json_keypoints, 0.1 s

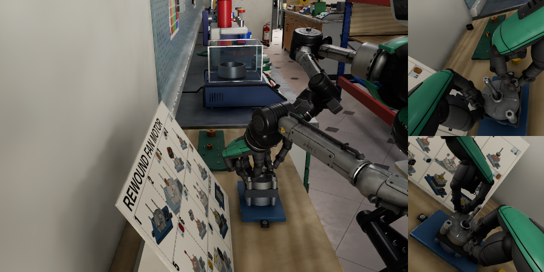R 433 -30 952, 15 15 -98, 98 14 17, 2, tips 14 38 124, 24 54 126, 6 55 125, -9 41 58, -21 40 52. L 492 31 952, -14 -14 -98, -63 78 -3, 4, tips 16 -38 123, 23 -55 125, 7 -59 125, -10 -40 61, -21 -40 55. Base. Camera 573 762 1363, 3 -92 -39, -100 -2 -3
{"right": {"points": [414.9, -47.5, 1069.0, 422.1, -31.2, 949.8, 443.3, -28.2, 953.5], "thumb": [14.4, 38.1, 123.9], "index": [24.2, 54.2, 126.0], "middle": [6.1, 55.4, 125.4], "ring": [-9.5, 40.9, 57.6], "little": [-21.1, 40.4, 52.4]}, "left": {"points": [508.3, 47.9, 1069.7, 484.3, 40.1, 951.8, 499.3, 21.5, 952.4], "thumb": [15.7, -37.9, 123.4], "index": [23.4, -54.9, 125.2], "middle": [6.6, -58.9, 125.0], "ring": [-9.6, -39.8, 60.5], "little": [-20.9, -39.5, 54.9]}, "base": [0.0, 0.0, 0.000]}

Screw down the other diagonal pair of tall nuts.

{"right": {"points": [414.4, -46.0, 1069.7, 422.5, -25.8, 951.3, 441.5, -31.5, 953.3], "thumb": [17.0, 49.8, 119.6], "index": [22.7, 46.9, 122.9], "middle": [5.8, 48.2, 122.3], "ring": [-9.6, 41.3, 56.9], "little": [-21.2, 41.5, 51.0]}, "left": {"points": [509.7, 50.8, 1069.2, 490.7, 42.1, 950.6, 495.8, 22.9, 952.8], "thumb": [16.3, -48.5, 120.0], "index": [21.8, -47.6, 122.5], "middle": [6.3, -53.4, 122.8], "ring": [-9.6, -40.8, 57.5], "little": [-20.9, -40.5, 52.9]}, "base": [0.1, 0.1, 0.000]}
